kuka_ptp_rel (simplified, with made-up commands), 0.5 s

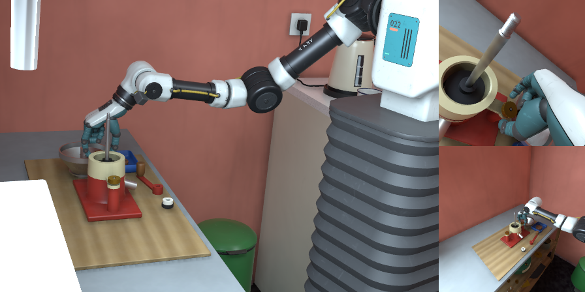R joints 29 29 67 19 -62 9, 564 -495 108, 0 0 -100, 94 -33 0, 26, tips 15 18 124, 15 75 125, 7 44 74, -10 40 65, -22 40 58. Torso joints 412. Base. Camera 1273 969 714, -56 -76 -33, -82 57 8

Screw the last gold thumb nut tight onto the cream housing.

PTP_REL {A1 -0.53, A2 0.45, A3 0.08, A4 0.53, A5 1.02, A6 0.00}
GRIP(26.4)
SET_middle({middle_x -1.0, middle_y 0.0, middle_z 0.9})
SET_little({little_x 0.9, little_y -1.0, little_z 0.6})
